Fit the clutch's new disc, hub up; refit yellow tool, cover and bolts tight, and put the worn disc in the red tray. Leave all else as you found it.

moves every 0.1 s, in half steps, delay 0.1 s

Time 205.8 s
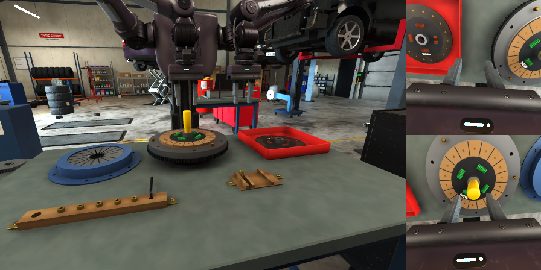C517 R485521419500600500403500476047e416423422 L535521431500600500403500476043e589426474

hold
B500498500
B500490500
B500480500
B500469499
B501460499
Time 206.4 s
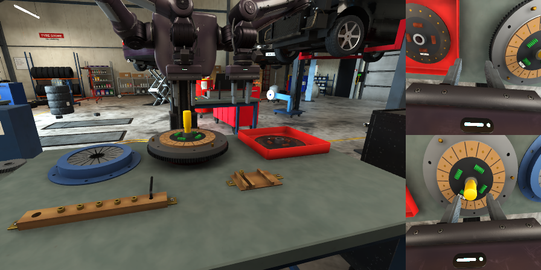C517 R482521418499600500403499476047e412423421 L532522431499600500403499476043e585426473

B501452499
R492502498501500498500 B501446499
B500443498
B500441498
B501441499
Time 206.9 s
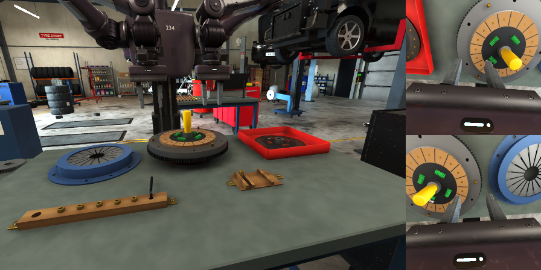C517 R453522410500600500403500477047e384423414 L503521422500600500403500477043e558426465

B501442499
B500445499
B500449499
B501456499
R501498503 B501464499
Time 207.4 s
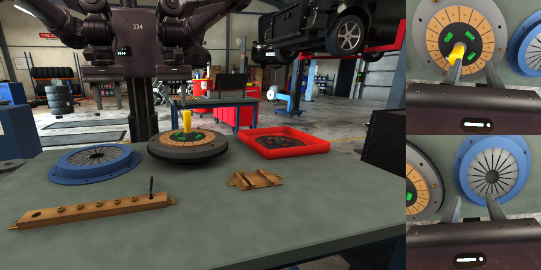C517 R420521403500600500403500477047e349423406 L470521414500600500403500477043e523426456

B500474499
B500484500
hold
hold
hold
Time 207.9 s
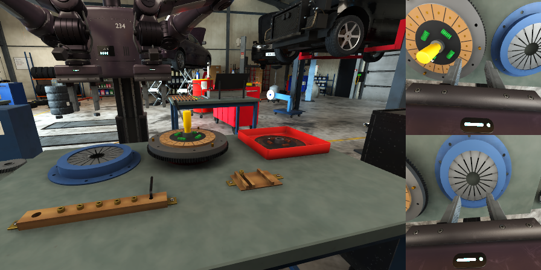C517 R409521400500600500403500477047e342423404 L460521412500600500403500477043e516426455

hold
hold
hold
hold
hold
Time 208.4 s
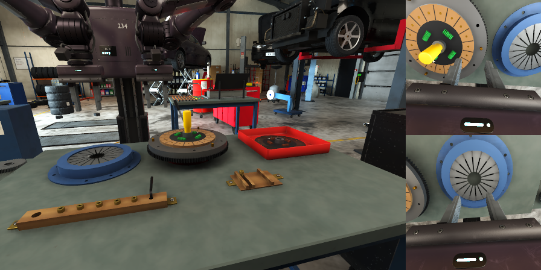C517 R410521400500600500403500478047e342423404 L461521412500600500403500477043e516426454

hold
R477514498500500500460 L482514500500500500460
R449530491500500500460 L462532495500500500460
R423544485500500500460 L443548490500500500460
R408552483 L430556489
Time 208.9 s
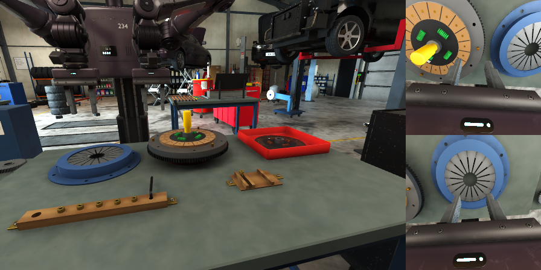C517 R405524399500600500403500478047e337425404 L457525412500600500403500477043e513428450

R406558484 L431564491500498500463
R411562486498498499467e438528515 L441568494
R435576491e455548505 L461578497
R461586494e471574495 L480582499
R483576499e491572491 L496568500
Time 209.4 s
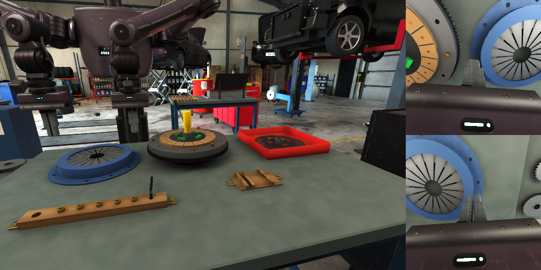C517 R382542394501600500403501477000e319435406 L441544409500600501403501476000e500439435

R497554501e502546492 L502546501
R501526503e507522495 L503522504
hold
hold
hold
